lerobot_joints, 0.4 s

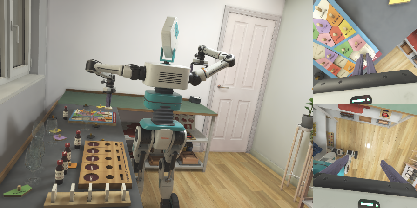R joints 17 124 12 115 -47 101 -152, 281 -373 423, 0 0 -100, 0 -100 0, 128. L joints 101 79 -119 116 -96 72 -92, 367 385 96, 1 0 -100, 78 -63 1, 11. Torso joints 375. Base. Camera -1669 540 614, 94 -27 -22, -25 -96 13
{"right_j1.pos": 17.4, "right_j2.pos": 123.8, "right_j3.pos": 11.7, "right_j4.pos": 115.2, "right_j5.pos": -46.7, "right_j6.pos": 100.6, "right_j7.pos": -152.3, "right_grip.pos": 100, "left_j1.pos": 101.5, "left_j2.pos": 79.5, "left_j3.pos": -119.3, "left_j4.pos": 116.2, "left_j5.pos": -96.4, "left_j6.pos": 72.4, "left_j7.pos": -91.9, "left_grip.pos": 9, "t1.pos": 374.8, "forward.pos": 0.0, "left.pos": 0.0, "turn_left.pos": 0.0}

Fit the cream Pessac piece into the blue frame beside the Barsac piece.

{"right_j1.pos": 17.4, "right_j2.pos": 123.8, "right_j3.pos": 11.7, "right_j4.pos": 115.3, "right_j5.pos": -46.7, "right_j6.pos": 100.6, "right_j7.pos": -152.3, "right_grip.pos": 100, "left_j1.pos": 98.7, "left_j2.pos": 100.9, "left_j3.pos": -118.3, "left_j4.pos": 127.0, "left_j5.pos": -103.4, "left_j6.pos": 75.3, "left_j7.pos": -98.6, "left_grip.pos": 0, "t1.pos": 374.9, "forward.pos": 0.2, "left.pos": 0.0, "turn_left.pos": 0.0}
